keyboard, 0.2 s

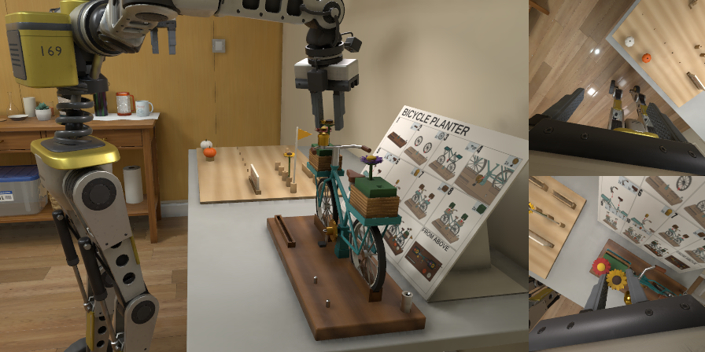R 130 146 818, 14 97 18, 82 -1 -58, 32. L -341 23 1469, 0 100 0, 65 0 -76, 110. Base. Camera 404, 0 30 95, 100 -1 0

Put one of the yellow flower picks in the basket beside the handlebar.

R> f4 x10
